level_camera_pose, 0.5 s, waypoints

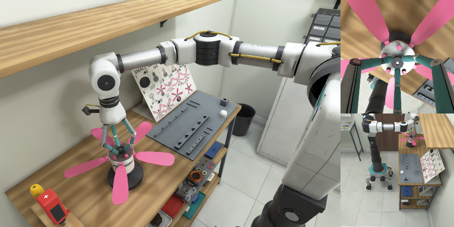R -185 576 532, 1 100 0, 54 0 84, 24, tips 0 -18 199, 17 9 199, -16 10 199. Base. Camera 1544, 0 61 79, 100 0 0
R454644383501600500554500584024t500500500i500500500m500500500 B500500500

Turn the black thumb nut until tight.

R454644383501600500593499463010t500513496i486493496m514490495
